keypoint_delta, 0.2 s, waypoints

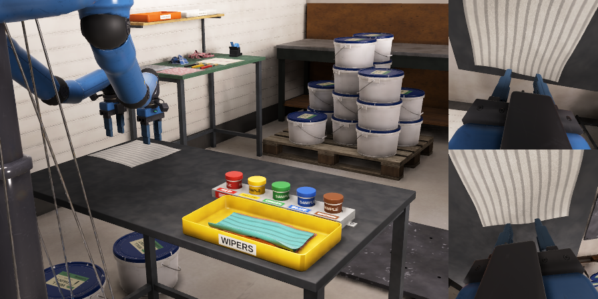R -280 563 1971, 0 100 0, 60 0 80, 48. L -439 563 2089, 0 100 0, -60 0 -80, 48. Base. Camera 1485, -1 30 96, 100 3 0

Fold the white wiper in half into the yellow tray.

R499511501498501501501501499 L501510504499501500502501498 B500500500
